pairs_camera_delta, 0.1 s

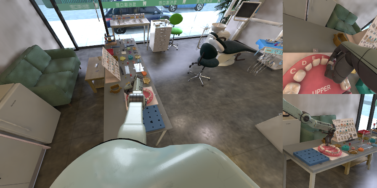R -124 9 1053, 10 68 73, -91 -24 34, 2, tips 23 39 129, 25 67 129, 8 54 76, -13 52 67. Base. Head -35 52. Camera 836, 0 -62 -78

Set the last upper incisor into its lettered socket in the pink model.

position x=+1 y=+2 z=+1 rotation rx=-0.2 ry=+0.4 rz=-0.2 grip=+1 thumb thumb_x=+0 thumb_y=-1 thumb_z=+0 index index_x=+0 index_y=+1 index_z=+0 middle middle_x=+0 middle_y=-1 middle_z=+1 ring ring_x=+0 ring_y=+0 ring_z=+0 | base forward=+0 left=+0 turn_left=+0.0 | head pan=+0.1 tilt=+0.0
